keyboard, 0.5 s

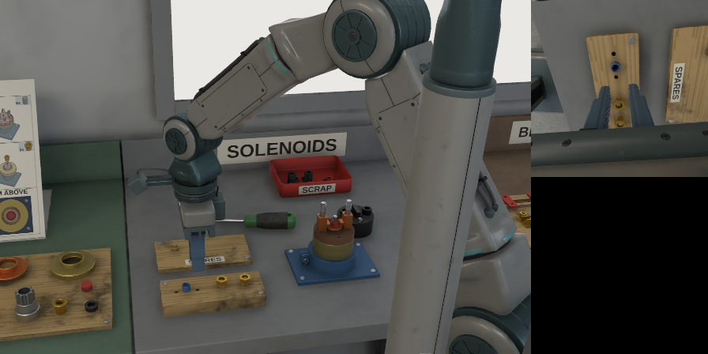R -95 649 938, 0 100 0, -21 0 98, 21. Base. Camera 730, 1 47 88, 100 -3 0

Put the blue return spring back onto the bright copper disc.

> a12 f8 s5
